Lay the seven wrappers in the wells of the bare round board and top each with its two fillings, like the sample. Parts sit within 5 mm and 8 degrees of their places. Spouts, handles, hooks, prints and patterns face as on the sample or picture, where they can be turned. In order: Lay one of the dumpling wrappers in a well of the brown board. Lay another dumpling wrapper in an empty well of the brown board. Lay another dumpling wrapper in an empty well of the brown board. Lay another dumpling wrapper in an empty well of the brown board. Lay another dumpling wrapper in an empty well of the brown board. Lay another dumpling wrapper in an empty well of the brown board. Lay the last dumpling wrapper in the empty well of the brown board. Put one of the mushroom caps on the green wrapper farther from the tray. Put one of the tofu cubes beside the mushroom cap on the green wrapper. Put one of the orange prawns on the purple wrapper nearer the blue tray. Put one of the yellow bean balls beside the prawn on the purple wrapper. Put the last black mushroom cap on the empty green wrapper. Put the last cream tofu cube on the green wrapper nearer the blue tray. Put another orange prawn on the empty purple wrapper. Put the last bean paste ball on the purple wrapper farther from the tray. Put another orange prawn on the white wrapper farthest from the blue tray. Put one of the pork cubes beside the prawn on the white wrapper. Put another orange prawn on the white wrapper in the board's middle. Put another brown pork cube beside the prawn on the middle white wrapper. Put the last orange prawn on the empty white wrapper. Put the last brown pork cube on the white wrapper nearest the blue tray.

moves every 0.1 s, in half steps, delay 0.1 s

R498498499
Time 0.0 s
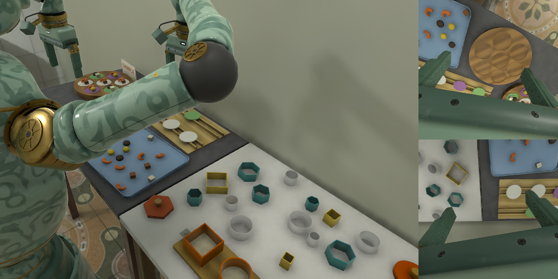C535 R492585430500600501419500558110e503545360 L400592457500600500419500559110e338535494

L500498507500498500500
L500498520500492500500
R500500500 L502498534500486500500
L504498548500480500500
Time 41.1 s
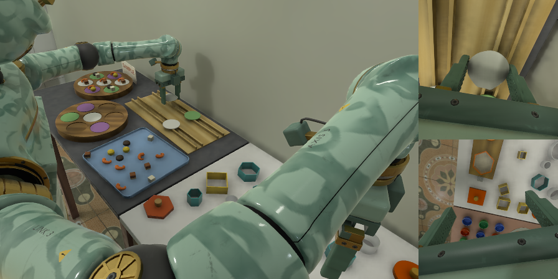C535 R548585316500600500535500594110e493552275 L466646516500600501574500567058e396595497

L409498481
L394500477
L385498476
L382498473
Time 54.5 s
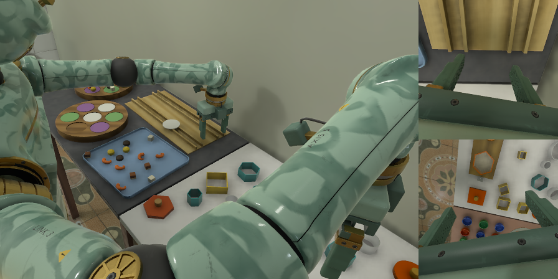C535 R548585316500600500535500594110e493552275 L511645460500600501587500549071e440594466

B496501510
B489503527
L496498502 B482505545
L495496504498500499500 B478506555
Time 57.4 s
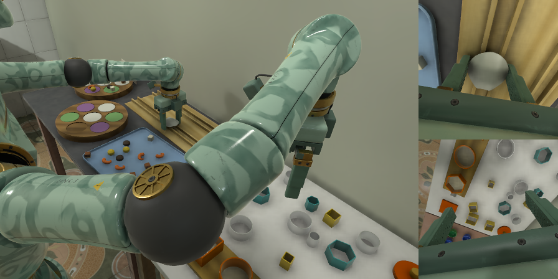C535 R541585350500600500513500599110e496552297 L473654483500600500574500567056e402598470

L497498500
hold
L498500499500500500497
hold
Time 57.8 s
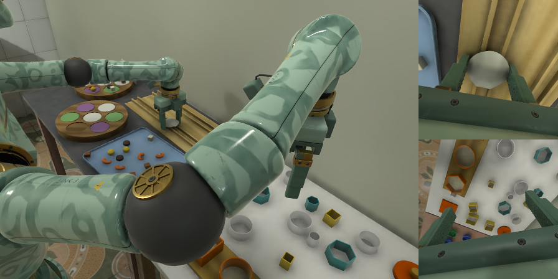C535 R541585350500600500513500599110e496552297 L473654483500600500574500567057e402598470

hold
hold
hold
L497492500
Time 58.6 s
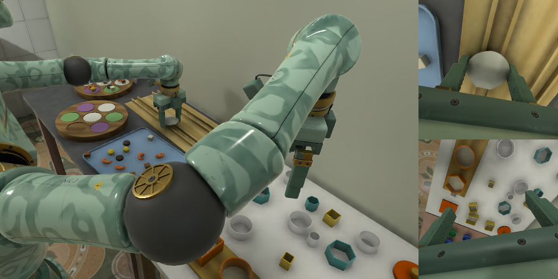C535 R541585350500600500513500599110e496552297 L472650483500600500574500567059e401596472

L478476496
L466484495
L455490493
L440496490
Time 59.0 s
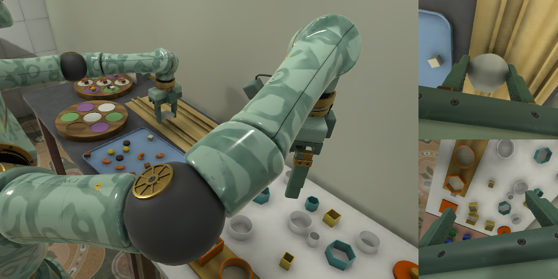C535 R541585350500600500513500599110e496552297 L467646482500600500574500568056e393596478

L425498486
L411500482498500499503
L401500482
L390500479499500502500
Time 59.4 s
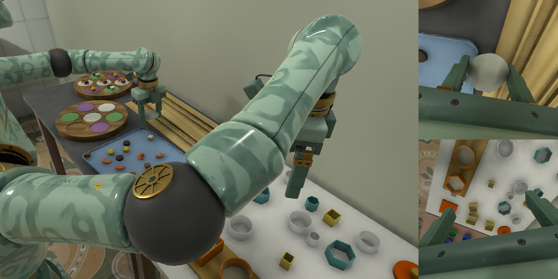C535 R541585350500600500513500599110e496552297 L450646479501600501574499568059e375597487

L383500479498500503497
L379500478
L381500478499500502500
L386500478
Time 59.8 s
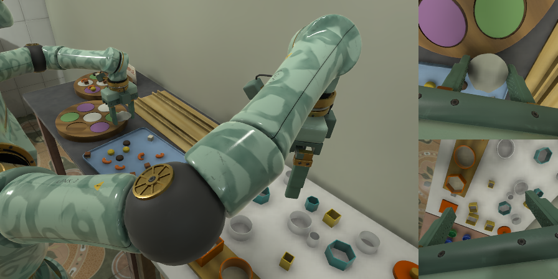C535 R541585350500600500513500599110e496552297 L425646474501600500574499568056e352596492

L395500480
L406500481
L418500485
L433500489499500502503
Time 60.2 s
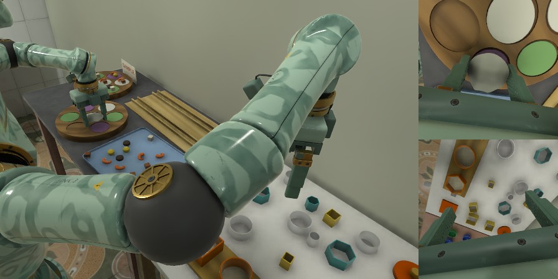C535 R541585350500600500513500599110e496552297 L403646470501600500574499568056e332594491

L447500490
L462500494
L474500495499500502497
L482500497
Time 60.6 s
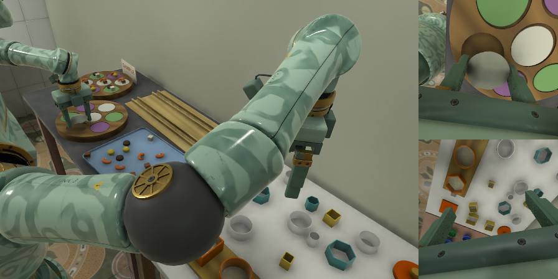C535 R541585350500600500513500599110e496552297 L393646469500600500574500568059e323592489

L490500497500500500500
hold
L497498500
hold
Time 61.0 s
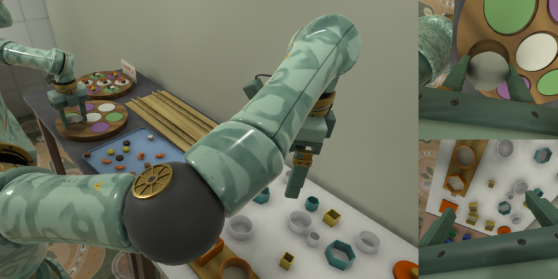C535 R541585350500600500513500599110e496552297 L391646468500600500574500568056e321592488

L500498500500500500503
hold
hold
L498500499500500500497
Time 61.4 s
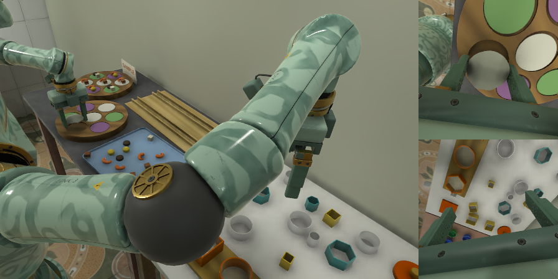C535 R541585350500600500513500599110e496552297 L391646468500600500574500568059e321591488

hold
hold
hold
L500506500
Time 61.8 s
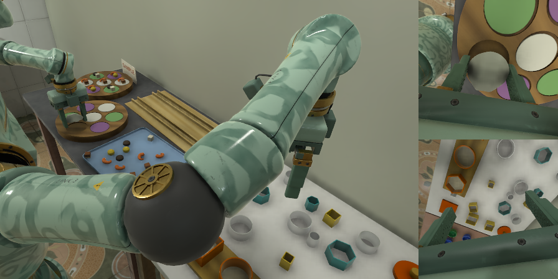C535 R541585350500600500513500599110e496552297 L391646468500600500574500568056e321592488

L500512500
L500512500500500500503
L497512500
L498508499
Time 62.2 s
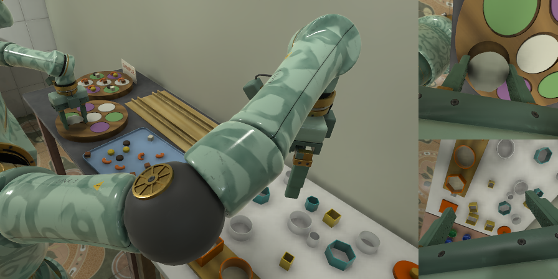C535 R541585350500600500513500599110e496552297 L391648468500600500574500568059e321593488

L500504500500500500503
L500502500
L498500499500500500504
hold
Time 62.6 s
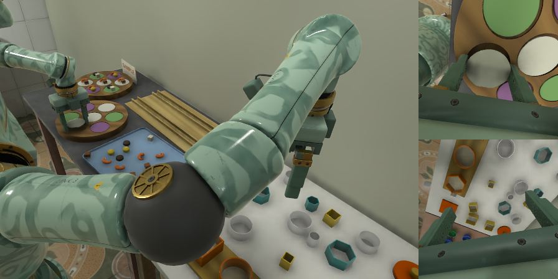C535 R541585350500600500513500599110e496552297 L391649468500600500574500568066e321593488

L500500500500500500506
L500500500
hold
hold
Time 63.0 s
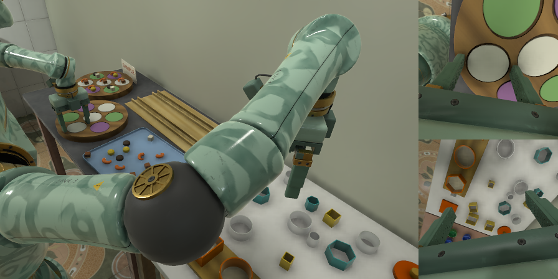C535 R541585350500600500513500599110e496552297 L391649468500600499574500568072e321593488

L504484498
L514474495503500500500
L537478488
L561490479500500500460
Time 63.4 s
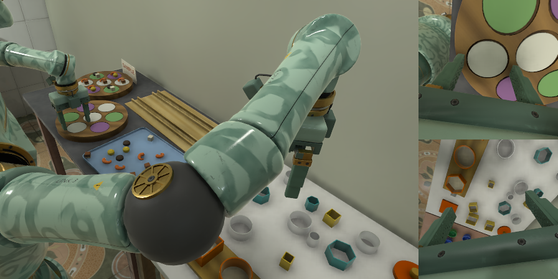C535 R540585350500600500513500599110e496552297 L393646468500600501574499568072e326593490

L583496473499498502460
L599498469500498500477
L608500464
L611500464501498498500
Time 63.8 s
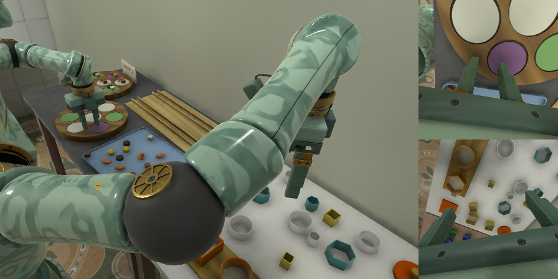C535 R541585350500600500513500599110e496552298 L412645462499600500573500568031e351595493

L604504466501496498500
L590508471
L567512478500498497500
L544512485
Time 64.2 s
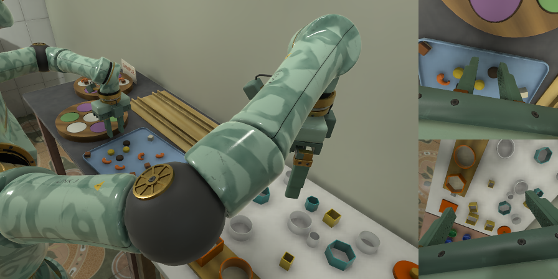C535 R541585350500600500513500599110e496552297 L433647455499600501572500570031e371596489

L520508493
hold
hold
hold
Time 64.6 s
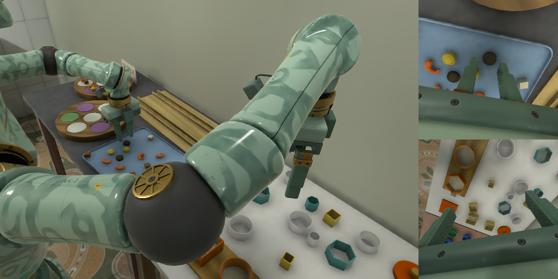C535 R541585350500600500513500599110e496552297 L437648453500600500571500570031e374597488

L500510503500502500500
L500520503
L500524503
L499522502
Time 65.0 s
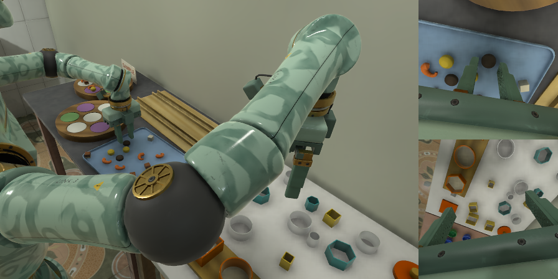C535 R541585350500600500513500599110e496552297 L437652454500600500572500569031e374600487

L500516500
L498510499
hold
hold
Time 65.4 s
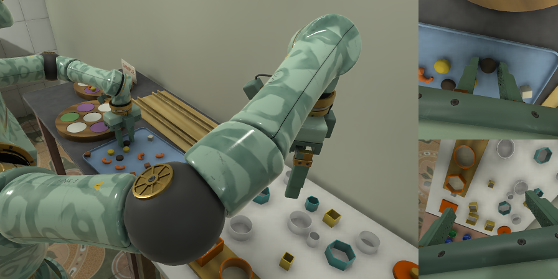C535 R541585350500600500513500599110e496552297 L437654454500600500572500569031e373601487

L500498500500500500497
L500498500500500500496
hold
L498500499500500500497
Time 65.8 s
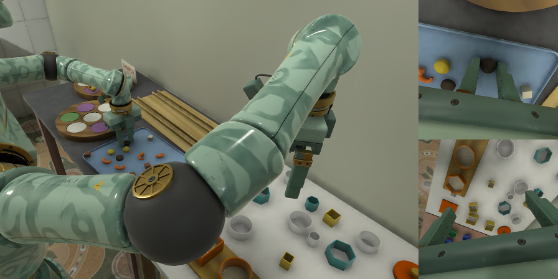C535 R541585350500600500513500599110e496552297 L437654454500600500572500569027e373601487

hold
hold
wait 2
L500500500500500500497
L500500500500500500496
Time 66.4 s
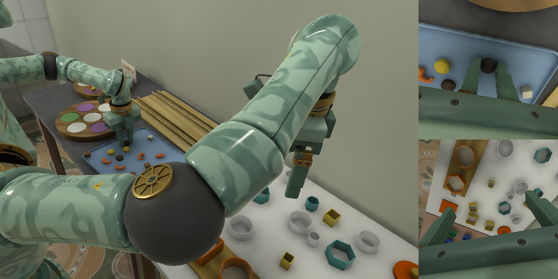C535 R541585350500600500513500599110e496552297 L437654454500600500572500569022e373601487

hold
hold
L498482499
L497462500
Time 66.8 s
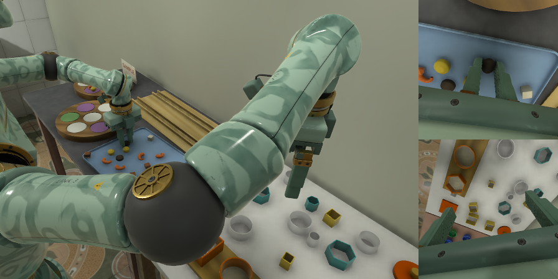C535 R541585350500600500513500599110e496552297 L437653454500600500572500569020e373600487

L488446506
L473440512e476466515
L445452526
L418472538
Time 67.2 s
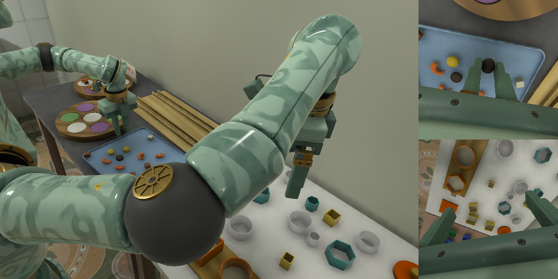C535 R541585350500600500513500599110e496552298 L431642457500600500572500569020e367594490

L401488548
L391496550499498502500
L387500552
L386500554500498500500
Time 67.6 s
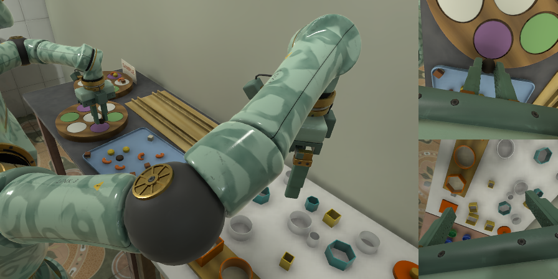C535 R541585350500600500513500599110e496552298 L409640468500600500571500570020e342591493

L388500555500498500500
L389502554
L398506548499498502500
L413510542
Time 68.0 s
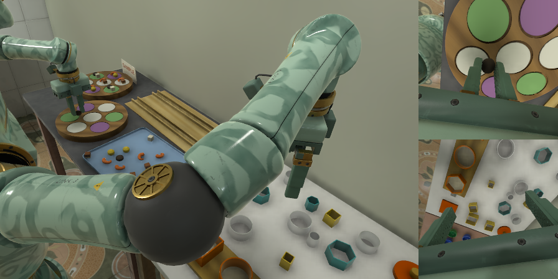C535 R540585350500600500513500599110e496552298 L386641479501600500570500571020e314588486

L434514530
L456514522
L477508510
L492502504502498501500
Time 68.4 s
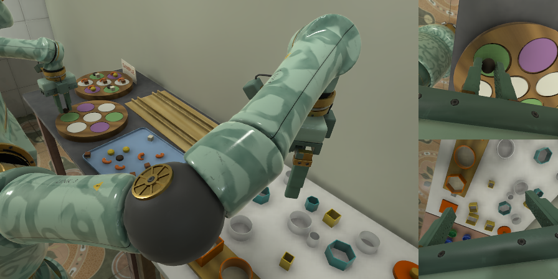C535 R540585350500600500513500599110e496552297 L376644484500600499570500571020e304585480

hold
hold
L501508498500502500500
L501516496500504500500
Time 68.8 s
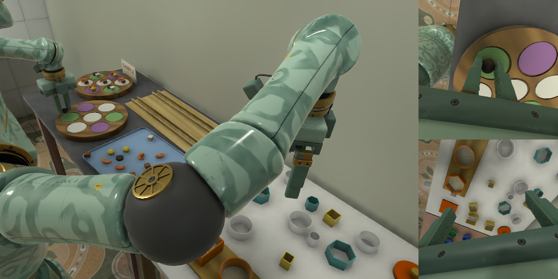C535 R541585350500600500513500599110e496552298 L376644484500600500570500571020e304585480

L501520496
L501518498
L500514500
L500508500500500500510
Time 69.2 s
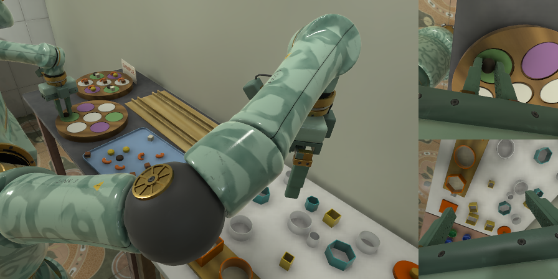C535 R541585350500600500513500599110e496552298 L376648484500600500571500570020e305586480

L498504499
hold
hold
hold
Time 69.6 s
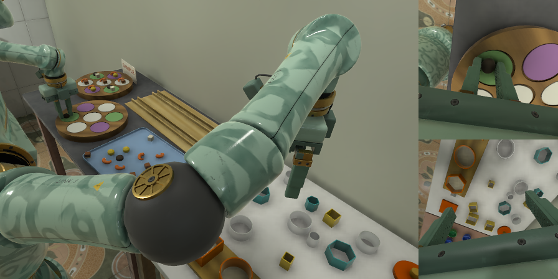C535 R541585350500600500513500599110e496552298 L376649484500600500571500570030e305586480

L500498500
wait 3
L500482500
L504466495
L523464480
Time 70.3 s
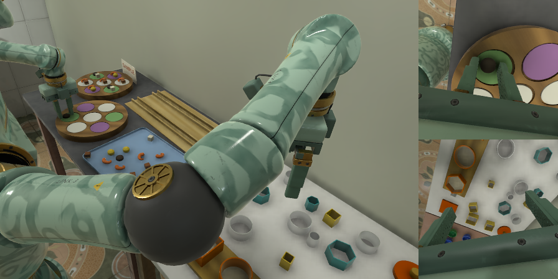C535 R541585350500600500513500599110e496552298 L376646484500600500571500570030e305586480

L546474462500500500491
L567486445
L582496432
L591498423
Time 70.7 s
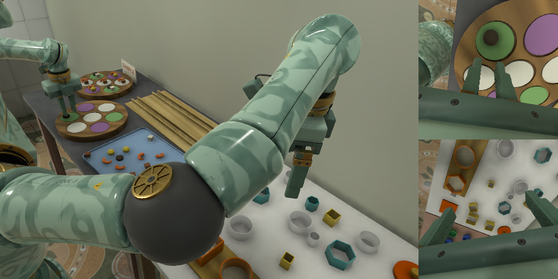C535 R541585350500600500513500599110e496552298 L387642475500600500571500570021e320590488

L596498420
L599498419500498500500
L599500419
L597500418
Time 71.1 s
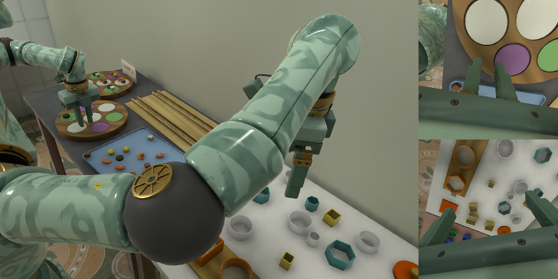C535 R541585350500600500513500599110e496552298 L408642458499600501571500571021e350593493

L597498418
L599498417500498497500
L599498417
L599500419
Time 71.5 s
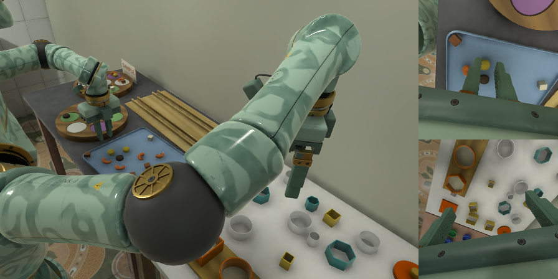C535 R541585350500600500513500599110e496552298 L429642440499600501570500571021e380592486

L599500419
L599500419498498499500e602504429
L595502421e592510422
L584512429e574516426
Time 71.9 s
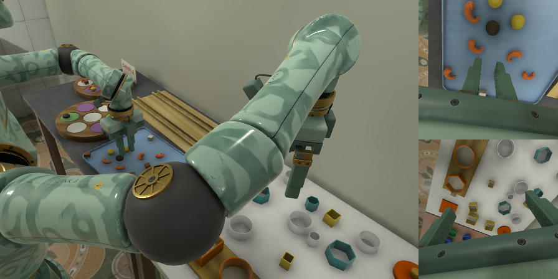C535 R541585350500600500513500599110e496552297 L450642422499600501570500572021e403592471

L572522442e556522432
L551530459
L532528474
L516518489
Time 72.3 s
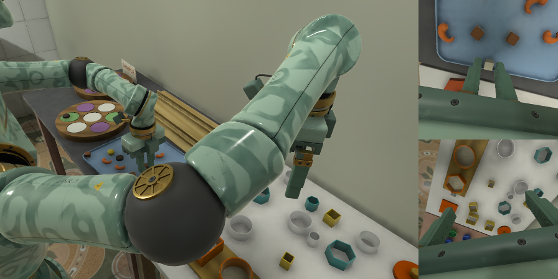C535 R541585350500600500513500599110e496552298 L464647411499600501569500572021e412596459

hold
L500500503
hold
hold
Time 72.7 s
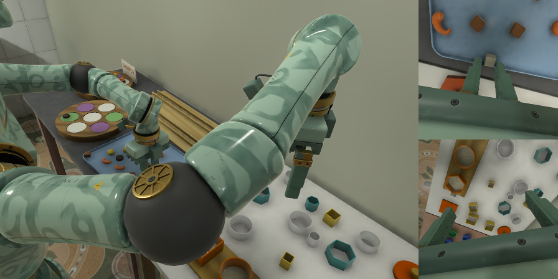C535 R541585350500600500513500599110e496552297 L465648410500600500569500572021e412597458

hold
L500506503
L502514504
L502518501
L500516500
